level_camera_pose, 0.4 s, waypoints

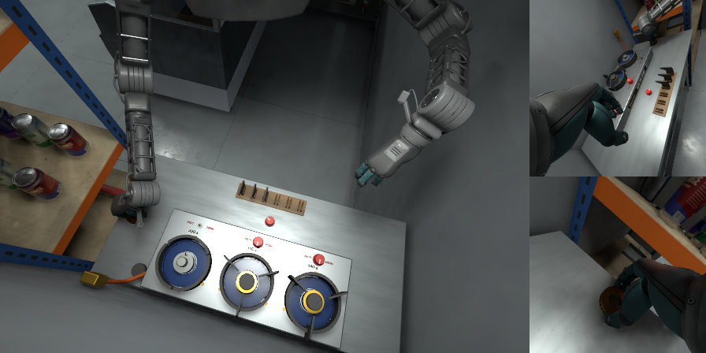R -417 898 252, 0 100 0, -100 0 9, 54, tips 15 12 124, 24 81 125, 6 82 125, -10 40 66. L 298 603 284, 8 100 -2, 81 -5 59, 36, tips 15 -22 124, 24 -72 126, 7 -72 126, -10 -40 66. Base. Camera 917, 4 91 41, 100 -4 0
R396725313500600500400500509054t500500500i500500500m500500500r500500500 L574651321508600498581495559036t500500500i500500500m500500500r500500500 B500500500

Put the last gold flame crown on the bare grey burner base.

R396725313500600500400500509042t501513499i500493500m500493499 L575651321508600498581495559035t500501500
